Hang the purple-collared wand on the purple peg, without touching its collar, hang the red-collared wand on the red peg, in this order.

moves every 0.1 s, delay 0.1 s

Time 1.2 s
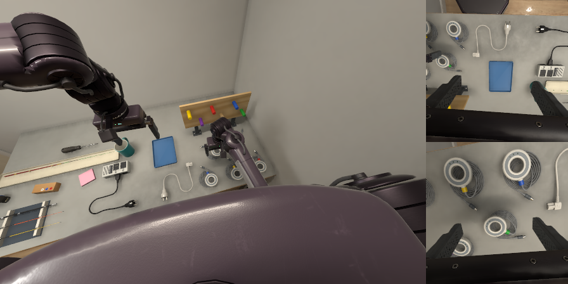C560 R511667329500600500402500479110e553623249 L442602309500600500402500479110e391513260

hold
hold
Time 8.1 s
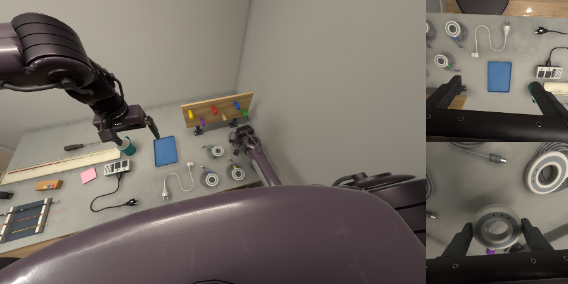C560 R539688353499594534403492522074e568623247 L442602309500600500402500479110e390513259

R490488486514488499500
R489488489514488498500
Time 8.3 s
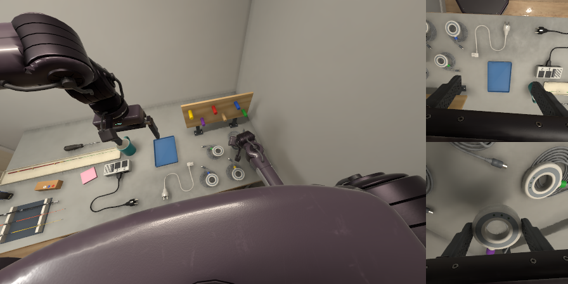C560 R537686350496590544401491511074e573622241 L442602309500600500402500479110e390513259

R488489491514488497500
R486491494514488497500
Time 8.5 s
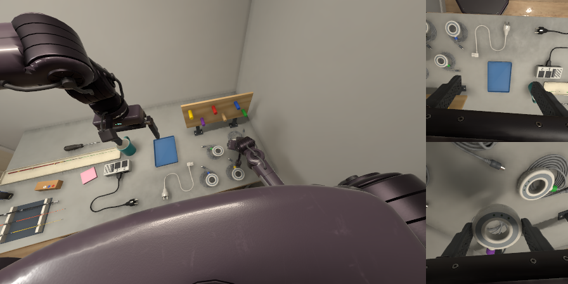C560 R534683348494585552400492501074e579620239 L442602309500600500402500479110e390513259

R485491496515489496500
R485491498515489496500
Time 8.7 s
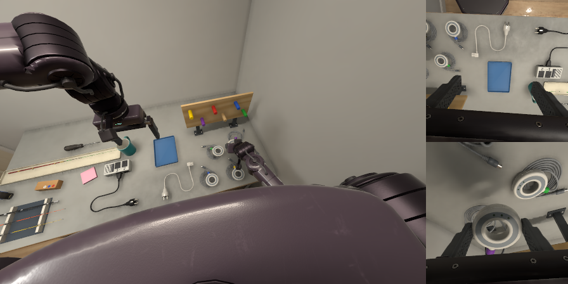C560 R531681347491579561401495491074e583618238 L442602309500600500402500479110e390513259

R484492500515489496500
R483493502515490495500
